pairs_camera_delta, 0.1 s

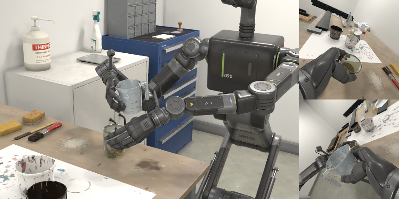R -73 -5 1437, 83 44 -35, -54 44 -72, 80, tips 15 2 124, 21 102 125, 4 91 126, -13 92 122, -28 94 107. L -117 118 1304, -79 37 49, 40 -30 87, 66, tips 14 -10 125, 21 -92 127, 4 -91 125, -13 -89 121, -27 -90 109. Camera 658, 3 -94 -33

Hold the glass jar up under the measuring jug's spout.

R: position x=-49 y=+18 z=-3 rotation rx=-1.9 ry=+7.8 rz=+6.3 grip=-15 thumb thumb_x=+4 thumb_y=+47 thumb_z=-8 index index_x=+0 index_y=-17 index_z=+4 middle middle_x=+0 middle_y=-15 middle_z=-1 ring ring_x=+0 ring_y=-2 ring_z=+0 | L: position x=-6 y=+20 z=+2 rotation rx=+0.1 ry=-1.8 rz=-0.8 grip=-15 thumb thumb_x=+2 thumb_y=-43 thumb_z=-11 index index_x=+1 index_y=+12 index_z=+1 middle middle_x=+0 middle_y=+21 middle_z=-3 ring ring_x=+0 ring_y=+6 ring_z=+0
